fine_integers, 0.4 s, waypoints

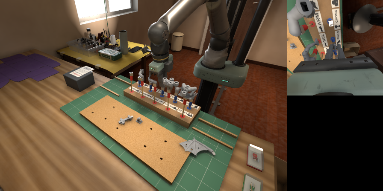R 593 -109 117, -13 11 -99, -98 10 14, 13. Base. Camera 1122 138 491, -66 -44 -61, -56 83 0
59299,-10884,11732,20700,-23173,-2641,1343,0,0,0

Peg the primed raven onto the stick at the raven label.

59304,-10888,11740,20699,-23174,-2637,884,-15,0,-3
